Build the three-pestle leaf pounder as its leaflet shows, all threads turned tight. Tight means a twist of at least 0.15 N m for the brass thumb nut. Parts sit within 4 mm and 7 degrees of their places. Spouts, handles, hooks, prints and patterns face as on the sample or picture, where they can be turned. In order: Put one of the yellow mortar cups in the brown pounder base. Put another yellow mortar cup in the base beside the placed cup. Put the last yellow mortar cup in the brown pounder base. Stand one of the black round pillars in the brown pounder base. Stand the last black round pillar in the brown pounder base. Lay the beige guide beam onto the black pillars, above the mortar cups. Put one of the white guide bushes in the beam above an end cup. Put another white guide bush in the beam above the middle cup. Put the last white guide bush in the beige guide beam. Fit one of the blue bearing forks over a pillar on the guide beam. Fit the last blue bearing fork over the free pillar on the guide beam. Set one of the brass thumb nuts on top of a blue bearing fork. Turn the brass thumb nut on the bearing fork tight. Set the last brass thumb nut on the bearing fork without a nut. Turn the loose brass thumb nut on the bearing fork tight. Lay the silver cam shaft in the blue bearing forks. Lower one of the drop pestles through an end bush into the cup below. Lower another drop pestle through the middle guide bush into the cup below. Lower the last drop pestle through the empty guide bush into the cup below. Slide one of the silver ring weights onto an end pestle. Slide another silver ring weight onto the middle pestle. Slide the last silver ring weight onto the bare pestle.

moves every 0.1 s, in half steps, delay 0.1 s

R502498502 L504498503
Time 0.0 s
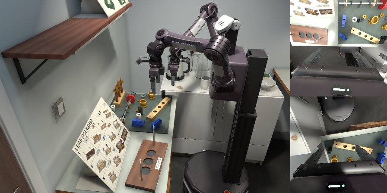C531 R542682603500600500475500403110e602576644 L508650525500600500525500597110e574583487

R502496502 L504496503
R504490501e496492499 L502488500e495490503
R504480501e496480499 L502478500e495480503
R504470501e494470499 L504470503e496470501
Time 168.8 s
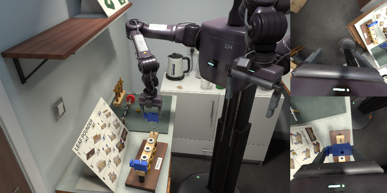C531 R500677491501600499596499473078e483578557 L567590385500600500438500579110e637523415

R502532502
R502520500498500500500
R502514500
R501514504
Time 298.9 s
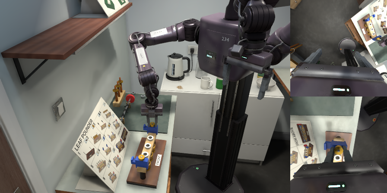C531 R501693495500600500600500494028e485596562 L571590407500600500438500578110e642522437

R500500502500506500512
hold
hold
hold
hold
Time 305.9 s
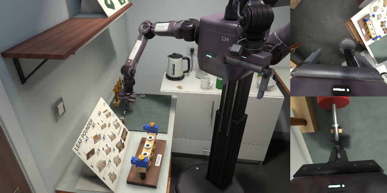C531 R457721579485599502598515484011e501593612 L570590408500600500438500578110e641522437

R507428495
R513410482
R521406466500502498500
R532420446
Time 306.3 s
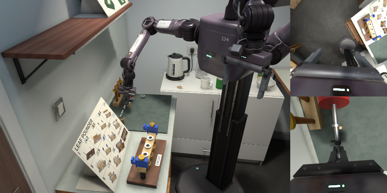C531 R459706577485599502598515484011e506588619 L571589408500600500438500578110e642522437

R540438427500502498500
R544458413500502498500
R547472406501502496500e456502456
R548480402e448500438
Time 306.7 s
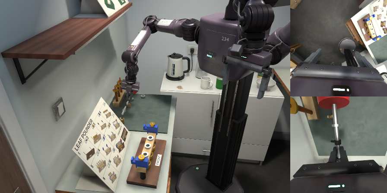C531 R467692562486599502597514483011e506587618 L571589408500600500438500578110e641522437

R544480399501500496500
R544482401499502496500
R540482398499502496500
R536484398
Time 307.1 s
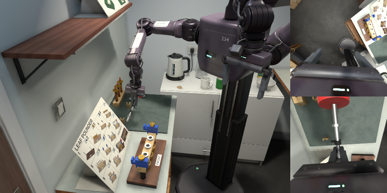C531 R476688540489599502598511481011e495588604 L570590408500600500438500578110e641522437

R532486395501502496500e459504398
R528490395499502496500e468500395
R524490394
R523492394498502498500
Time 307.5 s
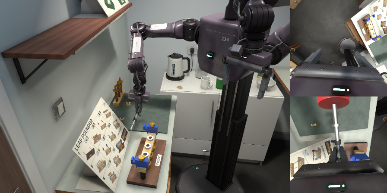C531 R483686517492600502598508480011e487589583 L571590408500600500438500578110e641522437

R520494396499502496500
R516496399499502496500
R511498405
R509500420e512502415
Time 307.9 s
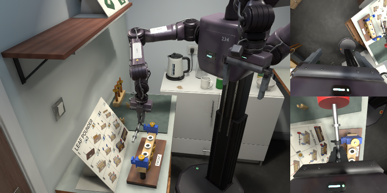C531 R487685493495600501597505478011e485591561 L571590407500600500438500578110e642522437

R507500436500500498500e514498429
R502502456
R502506472
R500508486
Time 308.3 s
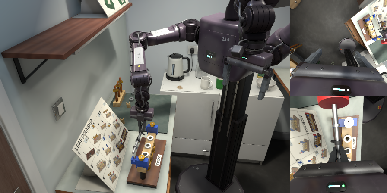C531 R488686478496600502597504478011e487591546 L571590407500600500438500578110e642523437

R501506494
R500502498
hold
R502498502500502500500
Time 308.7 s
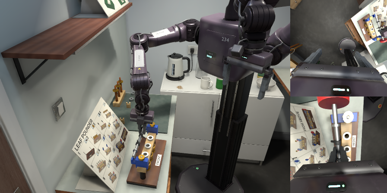C531 R488688475496600501597504478011e488592543 L571590407500600500438500578110e642523437

hold
hold
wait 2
R499498506
R499498508
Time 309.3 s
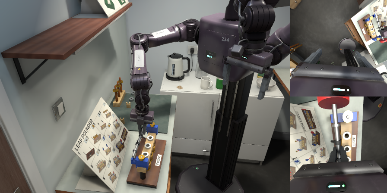C531 R488688475496600501597504477011e488593543 L571590407500600500438500578110e642523437

R499498506
hold
hold
hold
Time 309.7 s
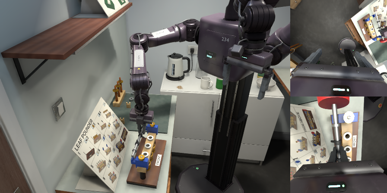C531 R487688476496600501597504477011e488593544 L571590407500600500438500578110e642523437

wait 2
R501506504
R501516504
R501524504
R503526505500498500500
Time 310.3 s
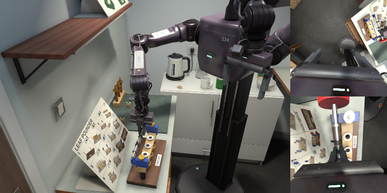C531 R487690476496600501597504477011e488594544 L571590407500600500438500578110e642523437

R503522505
R502516502
R501512504
R501512504
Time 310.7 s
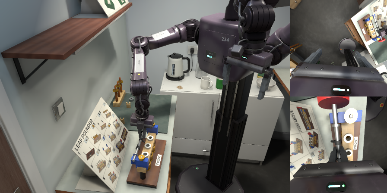C531 R487696476496600501597504478011e489596543 L571590407500600500438500578110e642523437

R502510502
R504508501
hold
hold
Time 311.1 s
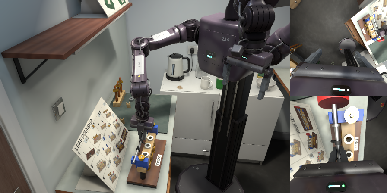C531 R488698476496600501597504478011e490598543 L571590407500600500438500578110e642523437

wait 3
R504498503
hold
hold
R506498503500500500513
hold
hold
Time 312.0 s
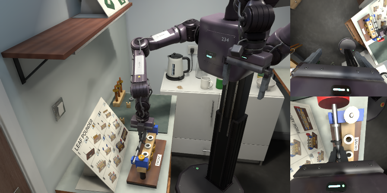C531 R488698476496600501597504477011e490598542 L571590407500600500438500578110e642523437

hold
hold
R500500502
hold
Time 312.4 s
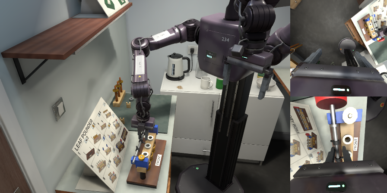C531 R488698476496600501597504478024e490598542 L571590407500600500438500578110e642523437

hold
hold
hold
hold
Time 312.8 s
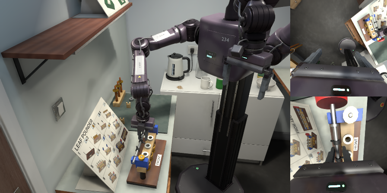C531 R488698476496600501597504478024e490598542 L571590407500600500438500578110e642523437

hold
R499498504
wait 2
R500498502
hold
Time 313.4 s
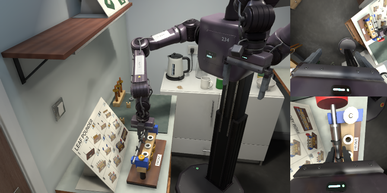C531 R488698476496600501597504478024e490598542 L571590407500600500438500578110e642523437

hold
R499498504
R497498504
R497500504
hold
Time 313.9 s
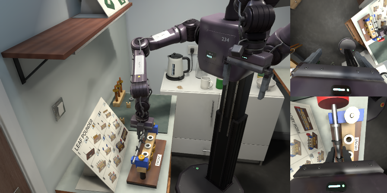C531 R487698476496600501597504477024e490598543 L571590407500600500438500578110e642523437

hold
hold
R502498502500500500485
hold
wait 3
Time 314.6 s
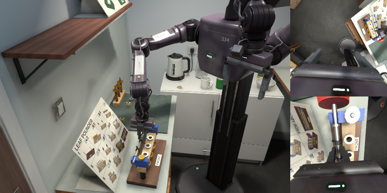C531 R487698476496600501597504477012e490598542 L571590407500600500438500578110e642523437

hold
hold
R500498502498500500497
hold
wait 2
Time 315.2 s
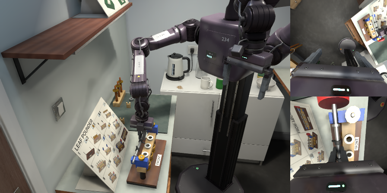C531 R487698476496600501597504477011e489598543 L571590407500600500438500578110e642523437

R499498504502498514500
R497498504507500525500
R498498502504500519500
hold
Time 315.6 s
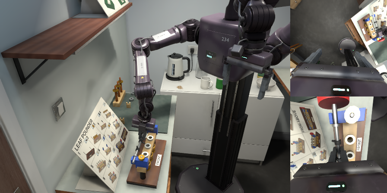C531 R487698476485599504596515478011e490598540 L571590407500600500438500578110e642523437

hold
R499498504500500500500
hold
hold
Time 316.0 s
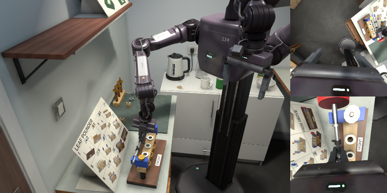C531 R487698476484599504596516478011e491598540 L571590407500600500438500578110e642523437

R501498504500500500513
hold
hold
R500498502
hold
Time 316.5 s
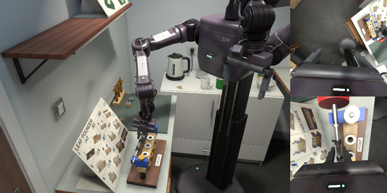C531 R487698476484599504596516478024e490598540 L571590407500600500438500578110e642523437

hold
hold
R502488502500500500509
R501474504
R499454508e493472507
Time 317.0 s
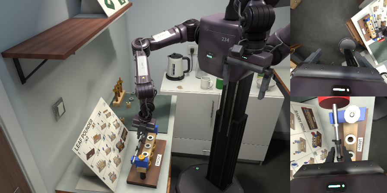C531 R487697476484599504596516478024e490597540 L571590407500600500438500578110e642523437

R495440520e487450518
R483444550500498500500e482448546
R473456581498496498500e477460578
R464466598499496496500
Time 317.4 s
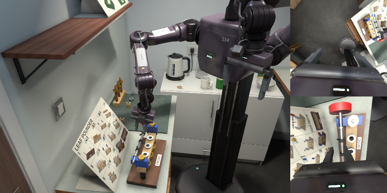C531 R485686481484599503596516479033e487588546 L571590407500600500438500578110e642522437

R464472602501494496500
R464478600501494496500
R464484598499494496500
R466488598501494496500
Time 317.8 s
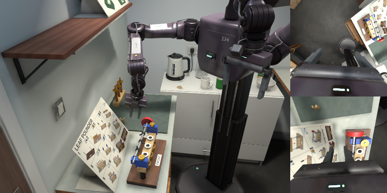C531 R477680502487599502598514482033e484583569 L571589408500600500438500578110e642522437

R466492598501494496500e518490589
R464494600501494496500e523490584
R464496600501494496500
R466496600501494496500
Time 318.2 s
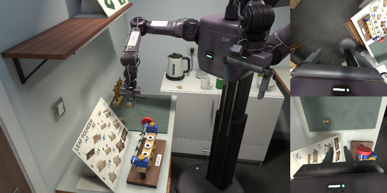C531 R468678524490599501599510487033e489582591 L571590407500600500438500578110e642523437

R464498600498494498500
R464498600498494498500
R466498600501494496500
R466500598501494496500
